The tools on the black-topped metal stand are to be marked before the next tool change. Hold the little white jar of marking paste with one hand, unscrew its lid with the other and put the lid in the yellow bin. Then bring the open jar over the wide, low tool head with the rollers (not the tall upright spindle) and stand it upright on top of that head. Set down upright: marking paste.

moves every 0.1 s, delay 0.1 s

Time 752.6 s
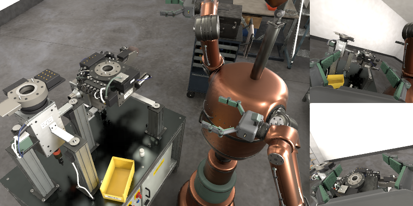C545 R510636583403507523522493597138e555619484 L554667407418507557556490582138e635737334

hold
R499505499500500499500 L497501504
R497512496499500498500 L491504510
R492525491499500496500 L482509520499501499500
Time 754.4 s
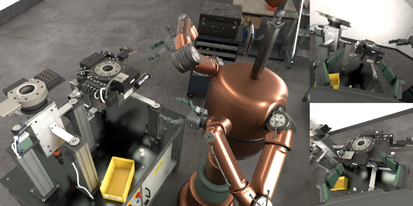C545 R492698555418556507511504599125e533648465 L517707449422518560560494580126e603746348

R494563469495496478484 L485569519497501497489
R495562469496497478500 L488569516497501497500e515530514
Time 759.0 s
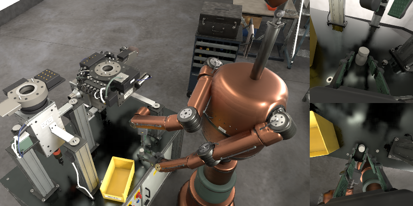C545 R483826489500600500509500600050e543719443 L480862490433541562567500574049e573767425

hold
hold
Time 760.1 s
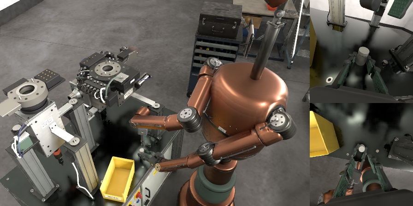C545 R483826489500600500509500600050e543719443 L480862490433541562568500574037e573767426

L502476498
L504468497
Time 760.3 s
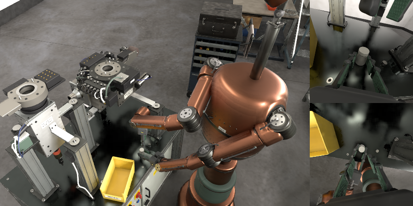C545 R483826489500600500509500600050e543719443 L480860490433541561567500574037e573767423

L508464496
L510464495
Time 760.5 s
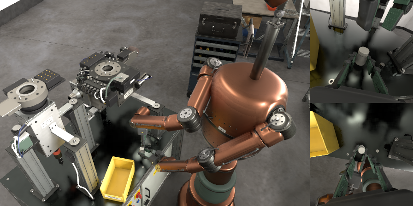C545 R483826489500600500509500600050e543719443 L480855490432541561567500574037e571765414

L511471495
L510480496
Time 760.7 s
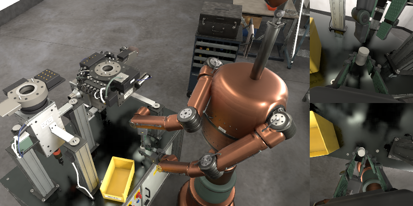C545 R483826489500600500509500600050e543719443 L482851489433542561567500574037e572763405

L507488497
hold
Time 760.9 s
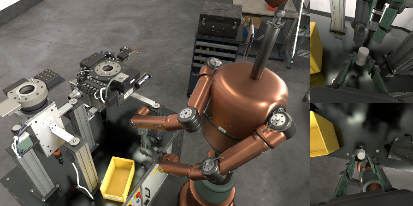C545 R483826489500600500509500600050e543719443 L484846488433541562568500574037e573763399

L502497499
hold
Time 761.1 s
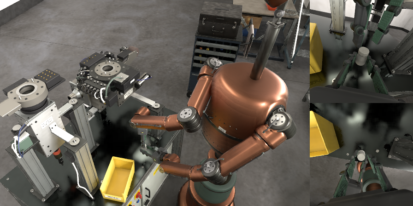C545 R483826489500600500509500600050e543719443 L484845488433541562568500574037e574763397

hold
hold
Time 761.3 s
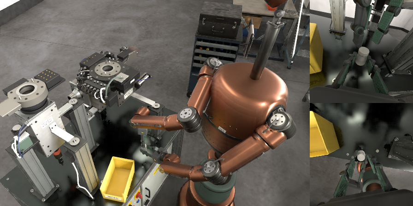C545 R483826489500600500509500600050e543719443 L484845488433541562568500574037e574763397

R501504500 L500500500500500500490
R500509500500500500497
R500516500
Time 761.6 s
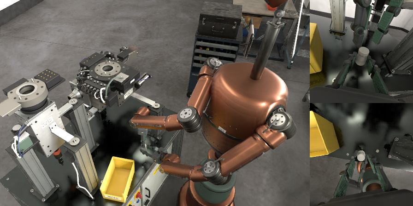C545 R483826489500600500509500600050e543719443 L484845488433541562568500574037e574763397

R500520500
R500519499
